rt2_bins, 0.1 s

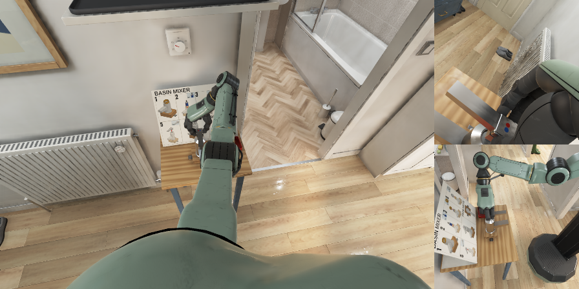R 670 -267 1053, 0 1 -100, 36 93 1, 26, tips 19 34 148, 30 79 150, 8 79 149, -13 51 67. Camera 95 -36 1758, 53 -30 -80, -49 -87 0

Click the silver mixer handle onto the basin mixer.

0 128 128 127 128 128 128 231 128 128 128 128 128 128 128 128 128 128 128 128
